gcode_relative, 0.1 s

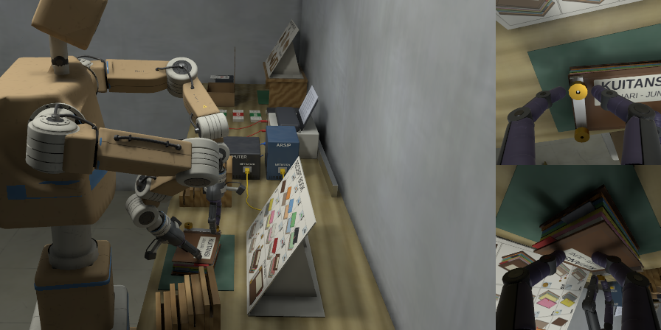R 313 -14 65, 54 36 -76, -55 84 0, 33, tips 0 -25 146, 0 25 146. L 395 105 77, 0 0 -100, -33 -95 0, 32, tips 0 25 146, 0 -24 146. Base. Camera 192 -1340 859, 19 91 -37, 98 -19 2

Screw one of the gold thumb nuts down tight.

T1 G91 G1 X0.0 Y0.0 Z0.0 A0.0 B0.0 C0.0 S33.9
T2 G91 G1 X0.0 Y0.0 Z0.0 A0.0 B0.0 C9.5 S33.2
